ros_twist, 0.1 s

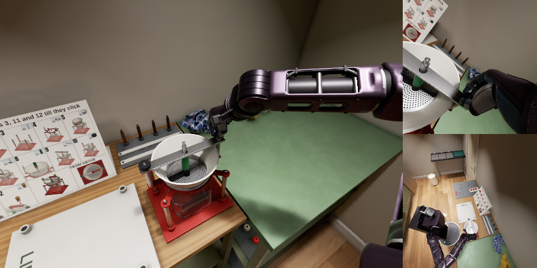R 497 -160 255, 0 0 -100, 98 21 0, 13, tips 19 27 103, 22 50 104, 3 55 105, -9 36 47, -18 35 43. Base. Head -14 41. Camera 133 -22 594, 73 -18 -66, -24 -97 0

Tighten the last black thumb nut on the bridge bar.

twist: {linear: {x: 0.005, y: 0.003, z: -0.001}, angular: {x: 0.01, y: 0.00, z: -2.06}}
gripper: {position: 0.000}
thumb: {thumb_x: 0.000, thumb_y: 0.000, thumb_z: 0.000}
index: {index_x: 0.000, index_y: 0.000, index_z: 0.000}
middle: {middle_x: -0.001, middle_y: -0.016, middle_z: -0.007}
ring: {ring_x: 0.000, ring_y: 0.000, ring_z: 0.000}
little: {little_x: 0.000, little_y: 0.000, little_z: 0.000}
cmd_vel: {linear: {x: 0.000, y: 0.000}, angular: {z: 0.00}}
head: {pan: 0.00, tilt: 0.00}
